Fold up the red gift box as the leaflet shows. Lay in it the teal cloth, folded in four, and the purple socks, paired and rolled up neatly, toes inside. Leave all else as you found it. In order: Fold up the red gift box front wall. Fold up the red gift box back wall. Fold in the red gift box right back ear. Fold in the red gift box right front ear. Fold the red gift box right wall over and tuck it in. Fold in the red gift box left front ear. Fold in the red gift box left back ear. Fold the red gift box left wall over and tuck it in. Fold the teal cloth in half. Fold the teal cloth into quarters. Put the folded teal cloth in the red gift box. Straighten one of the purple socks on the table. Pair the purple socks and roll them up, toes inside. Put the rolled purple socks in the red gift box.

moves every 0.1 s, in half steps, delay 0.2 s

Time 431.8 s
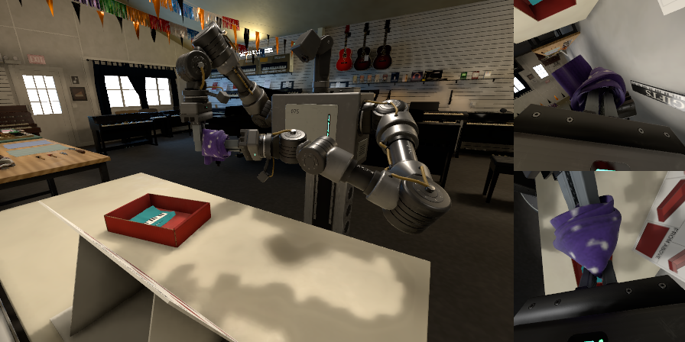C517 R459537420500600500484500401010e463456485 L469534418401500515488443419005e585559371

hold
hold
hold
L498500501500500500507
hold
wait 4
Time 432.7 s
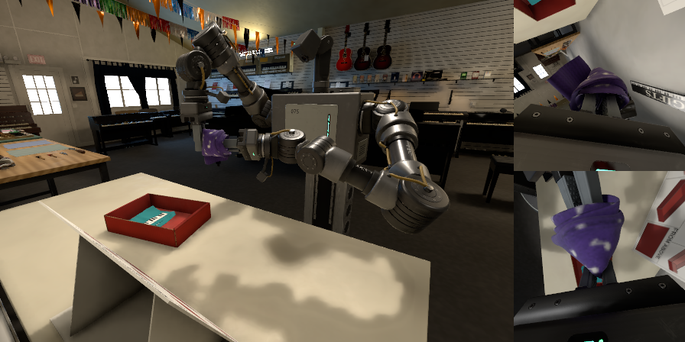C517 R459537420500600500484500401010e463456485 L468533418401500515488443419012e585559371

hold
hold
hold
hold
hold
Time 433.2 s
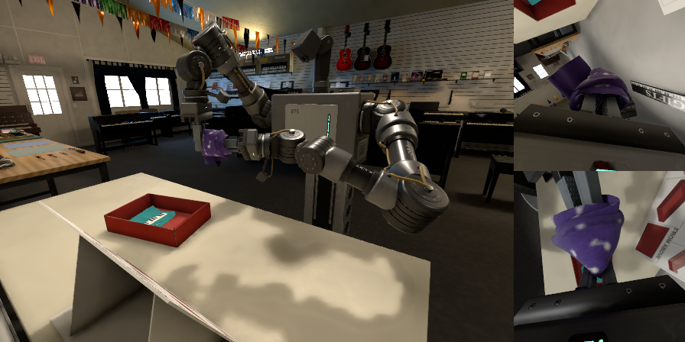C517 R459537420500600500484500401010e463456485 L468533418401500515488443419012e585559371

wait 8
L501500502500502500500
R498500501
R496500502 L503500501
R494500501 L504500500
R494500501 L506500499
R494498501 L506500499
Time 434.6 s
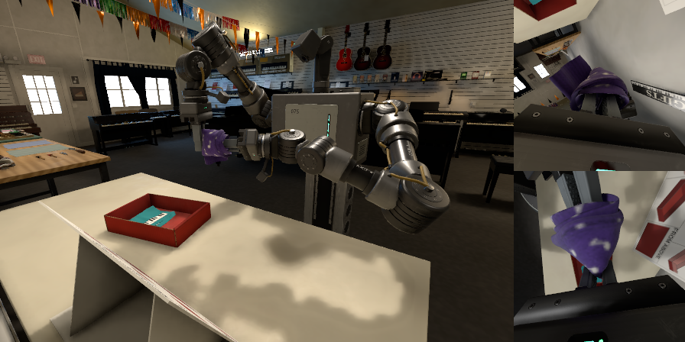C517 R459537420500600500484500401010e462456485 L469533418401500516487443419012e585559371

R492498501 L506500499
R490500502 L508498499
R490500502 L508498499
R488500503 L508500499
R488500503 L509500500
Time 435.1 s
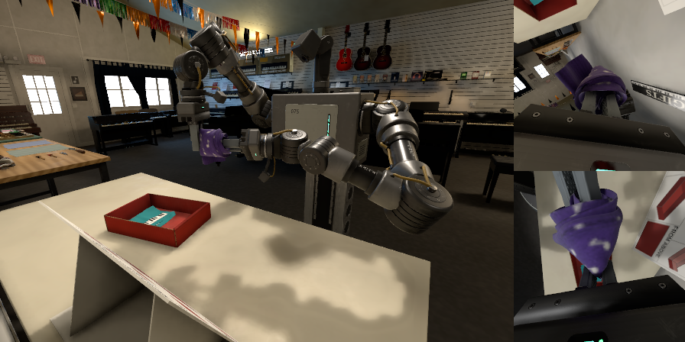C517 R457537420500600500484500401010e462456486 L471533418401500516487443419012e587559371

R488500503 L511500500
R489500500 L511500500
R487498501500498500500e490508498 L512500497
R487498501e488510497 L512500497
R486500502e488510499 L512500497
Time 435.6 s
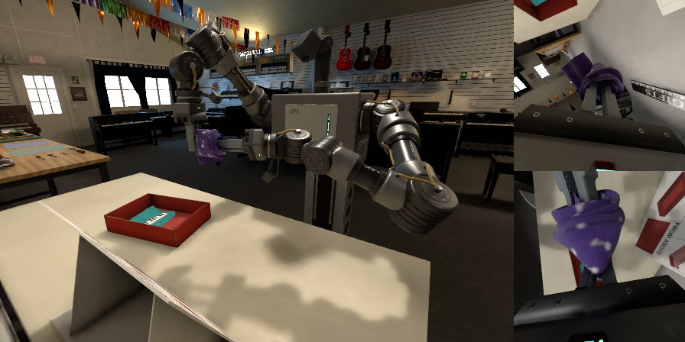C517 R454537421500600500484500401010e461457486 L473533418401500516487443419012e589559370

R486502504 L511500500
R486500504 L513498501
R486498502 L513498499
R486498502 L512500497
R488500503 L508500499
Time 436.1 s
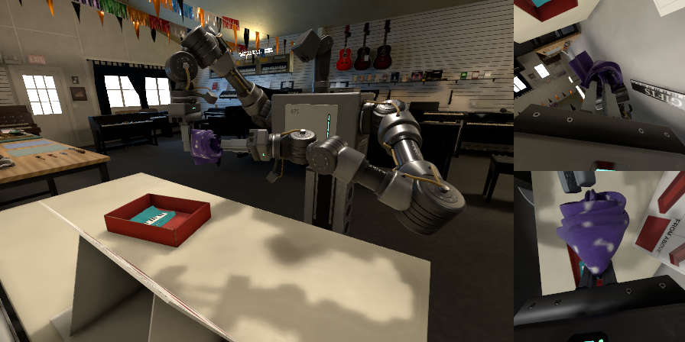C517 R450537421500600500485500401010e459458486 L476533417401500516487443419012e592558369

R490500502 L507500501
L504500500
hold
hold
hold
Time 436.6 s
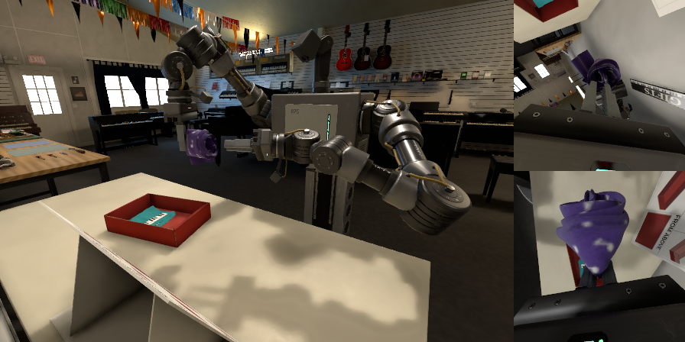C517 R448537422500600500485500401010e458458486 L478533417401500516487443419012e594558369

hold
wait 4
R495502502499502498500 L505500498491502500503
R487506506497502499500 L511500491482502499507
R481512511496504500500 L519500483473502499500
R477514513495504502500 L522502481467500500504
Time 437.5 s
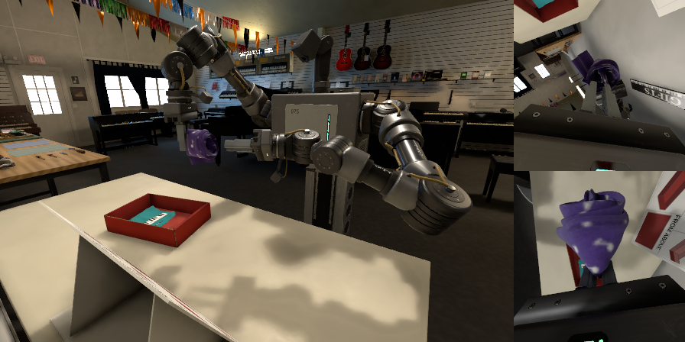C517 R447537422500600499484499401010e457459487 L479534416401501516486440421014e595557368

R475516513493504503500 L525504478462500499500
R475516513492504501500 L525504478460502498504
R475516513492506501500e462516528 L525504478460502498500
R473516512492506501500 L523504479462502498504
R473518512492504501500 L523506479462502498500
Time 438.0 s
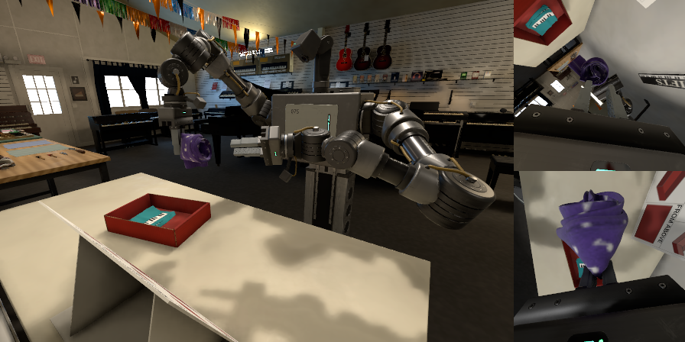C517 R441541425499600494481494402010e449461493 L484534411402506516485419443027e603551365

R474518512492504501500 L522504477460502498504
R477518513493506503500e470518525 L521506479462502499500
R477518513493506503500 L521506479462500499505
R474520512492506501500 L520506480462500498500
R474522512492506501500 L520506480460502498504
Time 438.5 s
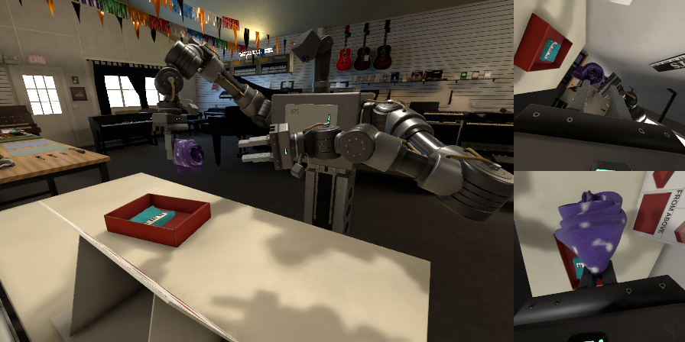C517 R435546428496599487476487404010e441465500 L490536406402513514484405474040e610546363

R476522511492506501500 L520506480460502498500
R478520510492504501500 L520506480462502499504
R477522508490504502500e471524524 L518506481462502499500
R477524508491506504500e473526523 L516508482462502498504
R479524507490508502500 L515508484462504498500
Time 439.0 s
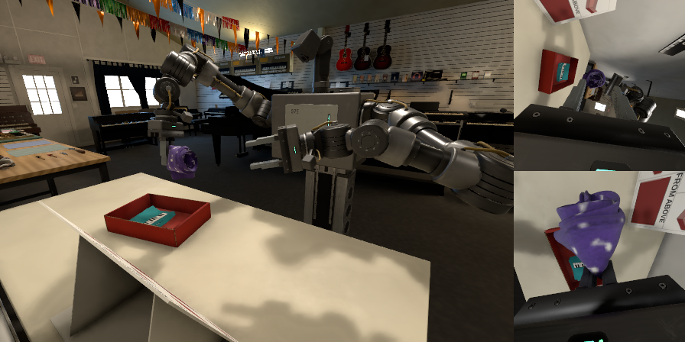C517 R429551431494598481472480406010e435470506 L495537400402518510483402508048e616542362

R481524506490506502500 L515506484462506498503
R481526506490506502500 L518506485463510497500
R483528506490506502500 L518508485463514497503e524482500
R484528503488504503500e475530522 L516510486465514496500e523482498
R483528501488502503500e476532524 L514510487465514496503
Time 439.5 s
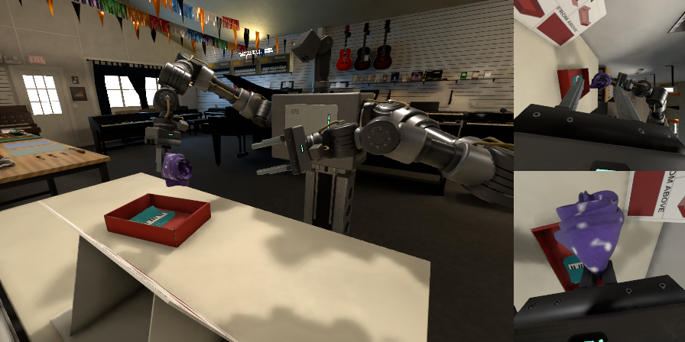C517 R423558432491596473468472410010e429476512 L499539396403523509482411541058e622539362

R484530503487502506500 L513510485463514497500
R484528503487502506500 L513510485463514497503
R487528501487500506500 L514510487463514497500
R487528499486500504500 L514512487465514496503
R487530499486500504500e477540528 L514514487465514496500
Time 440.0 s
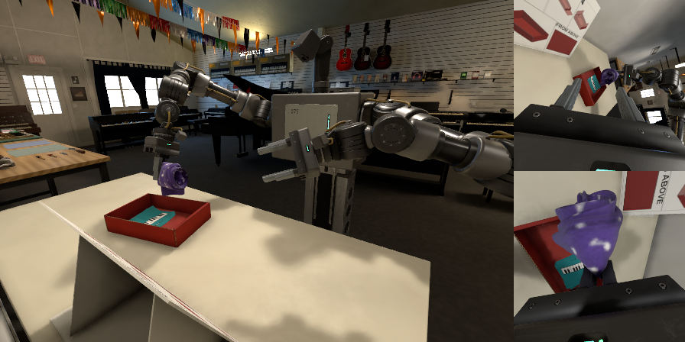C517 R419565433486592464467461414010e424483517 L503542393405529512487429569064e626536362

R487530499486500504500e476548529 L511514486463514497503
R487530501487500506500e479546527 L512512488463514497500
R489530500487500506500e484540523 L512514488465514496503
R491530500486500504500e488532521 L512514488465514496500
R492528497486500504500 L511514486463514497503
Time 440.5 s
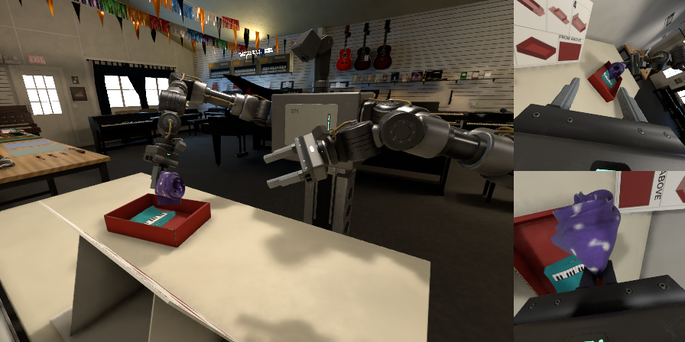C517 R416573433483587454469451419010e419494523 L506545390408536514495455589073e628534362

R492530497487500506500 L509514487463514495500
R492530497487500506500 L508514488465514496503
R495530498486500504500 L507514490467514495500
R495526498488500503500 L507514492470512496500
R497520497491500504500 L506510495475508498500
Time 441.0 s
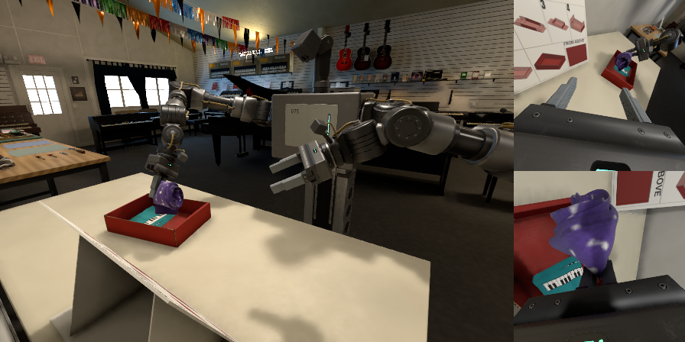C517 R414581432479581445472441425009e417501527 L508549386411543512506484599079e629531362

R497514497495500502500 L505508496484506498500
L503504497491504500500
R500502500498500501500
hold
hold
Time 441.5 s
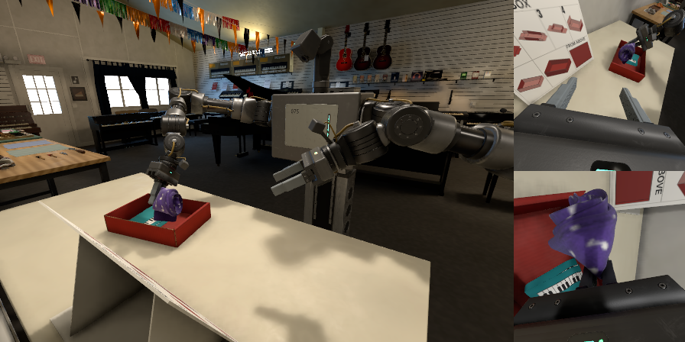C517 R413585431478577441473437428009e416505528 L509551385412547511512500599079e629531362

hold
R500498500
hold
R498498501
R498498501
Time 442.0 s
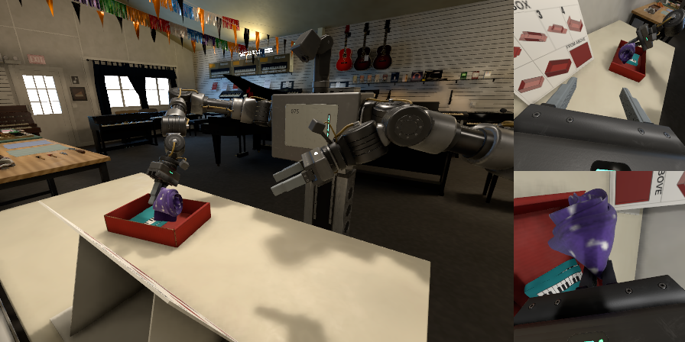C517 R413585431477577440473436428009e416505529 L509551385412547511512500599079e629531362

hold
hold
hold
hold
hold
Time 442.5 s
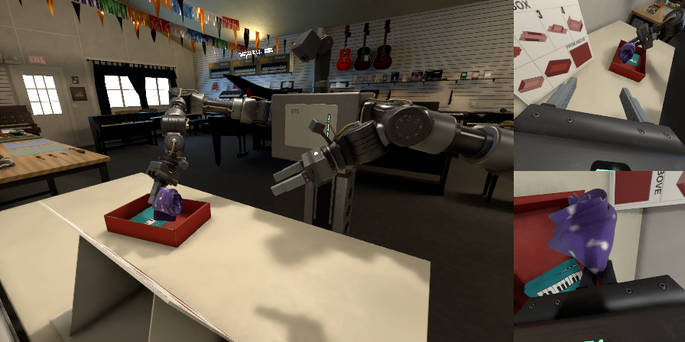C517 R413585432477577440473436428009e416505529 L509551385412547511512500599079e629531362

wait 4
R501502497
R500506496496498502500
R498508495
R497510497496500500500
R498510496496500500500
R498512496496500502500
R498510496496500502500
